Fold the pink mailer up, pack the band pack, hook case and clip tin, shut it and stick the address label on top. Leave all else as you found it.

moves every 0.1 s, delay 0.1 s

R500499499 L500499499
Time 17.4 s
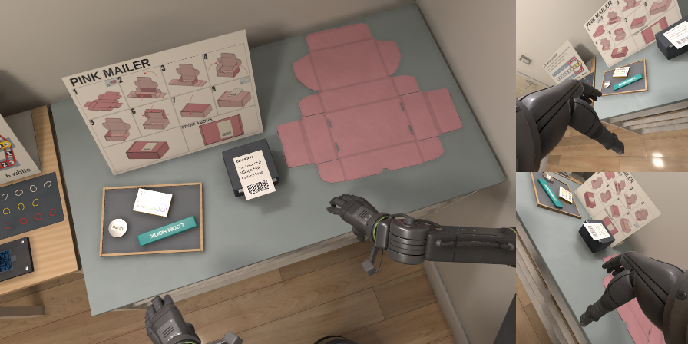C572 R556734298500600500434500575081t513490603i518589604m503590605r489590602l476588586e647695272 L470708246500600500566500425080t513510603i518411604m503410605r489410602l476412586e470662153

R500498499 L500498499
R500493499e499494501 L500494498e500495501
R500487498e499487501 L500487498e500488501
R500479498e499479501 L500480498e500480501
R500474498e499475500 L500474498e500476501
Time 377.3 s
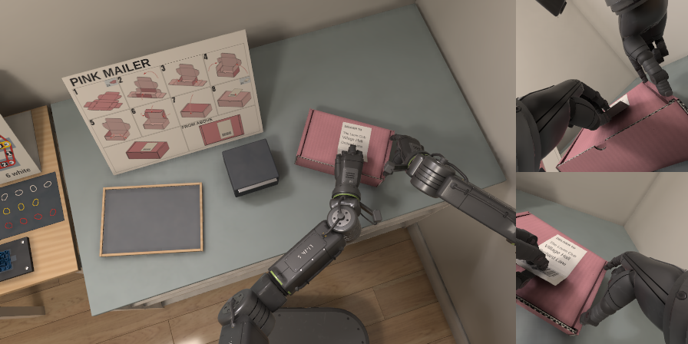C572 R589748345476597506525500597059t513490602i513589604m505537562r491533556l482533550e649691269 L565745342512576564490565425001t513467604i520454605m505453605r491464547l482465543e501729247

Lt499511500r500503503l501502503
Lt499511500r500502505l500502504
L500500501t499509500i500497501m500497501r500501503l500501502
L500500501t499507500r500500502l500500502
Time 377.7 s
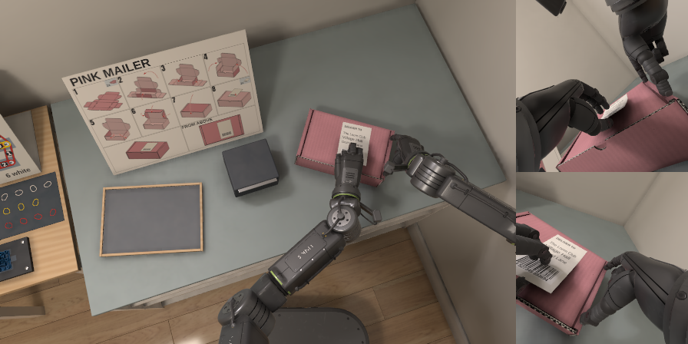C572 R589748345476597506525500597060t513490602i513589604m505537562r491533556l482533550e649691269 L565746343512576564490565425018t513477604i520446605m505446605r491466551l482467546e501729247

Lr500500502
Ri499487503
Lt500499501l500500501
Lt500497501r500500502l500500501
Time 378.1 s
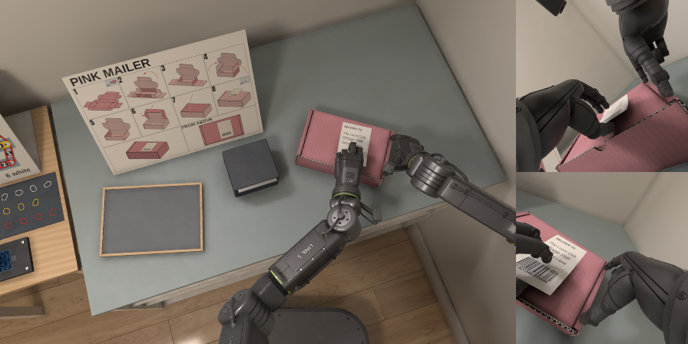C572 R589748345476597506525500597060t513490602i513589604m505537562r491533556l482533550e649691269 L565745343512576564491565425024t512482604i520445606m505445605r492466553l482467548e501729247

Lt500496501l500500501
Lt500496500r500500502l501500501
Ll501500501
hold
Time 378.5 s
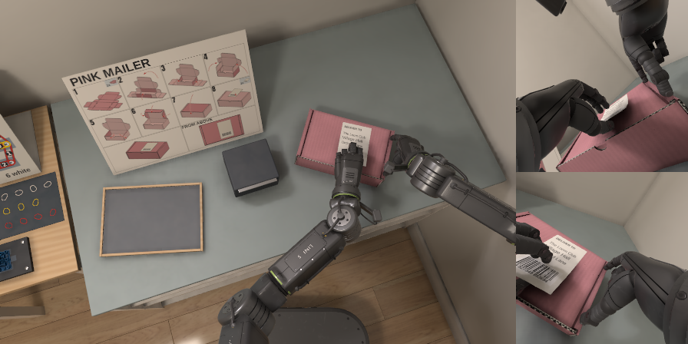C572 R589748345476597506525500597059t513490602i513589604m505537562r491533556l482533550e649691269 L565745343512576564490565425020t512478605i520445606m505445605r492466555l482467549e501729247

Ll500500501
hold
hold
L500500502495501498500t500505500i499494500m500495500
L500499504488503496500t500511500i499489500m500489500
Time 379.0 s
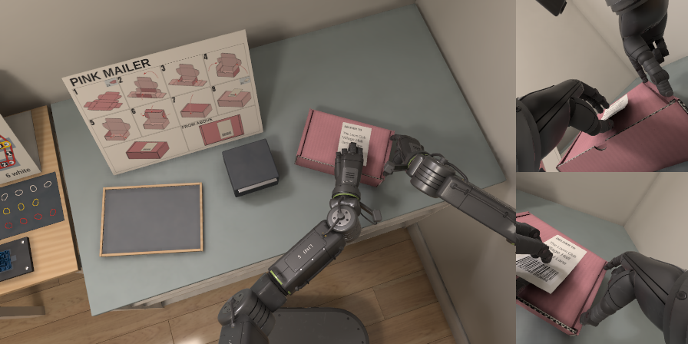C572 R589748345476597506525500597059t513490602i513589604m505537562r491533556l482533550e649691269 L565745343512576564491565425019t512477605i520445606m505445605r492466555l482467550e501729247

L499498506484505494500t500513500i500486500m500487500
L499499506483505494500t500510500m500490500
L499499505484505494500t500508500
L500499505484505494500t500507500
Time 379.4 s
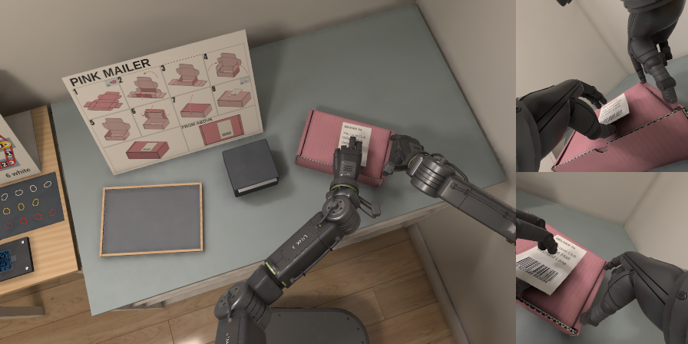C572 R589748345476597506525500597059t513490602i513589604m505537562r491533556l482533550e649691269 L565745344520585549491552415043t513487605i520431606m505432606r492466555l482467550e498726252

L500500505484505494500t500506500
L500500505484505494500t500503500
L500500506483505494500t500499500
L500501506481506493500
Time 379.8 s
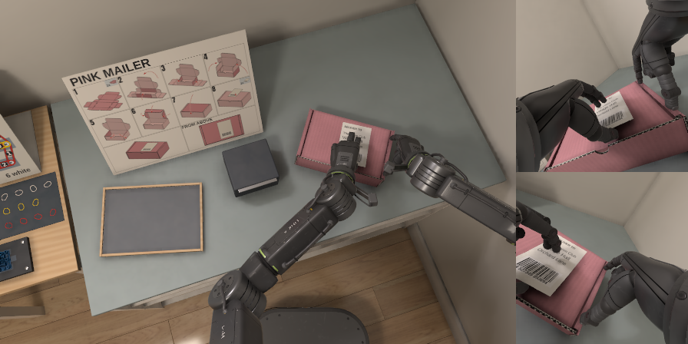C572 R589748345476597506525500597059t513490602i513589604m505537562r491533556l482533550e649691269 L565745344529590531489536407050t512493605i520430606m505431605r492466555l482467550e495722258

L500502507479507493500
L501502507479507494500
L502502507479507495500e501477524
L503502506479507496500
